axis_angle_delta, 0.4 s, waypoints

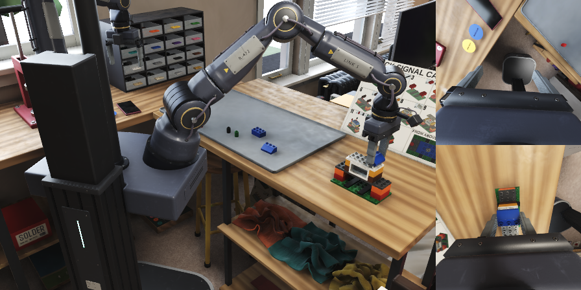R 187 -719 125, 0 0 -100, -82 57 0, 46. L 433 186 269, 0 0 -100, 0 -100 0, 110. Base. Camera -863 -585 700, 84 27 -48, 29 -96 -3

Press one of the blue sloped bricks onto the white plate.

right position: 0.0 0.0 -0.5; gripper: 3.7
left position: 0.0 0.0 0.0; rotation: -0.72 -0.70 -0.01 0.1
base: 0.0 0.0 0.0
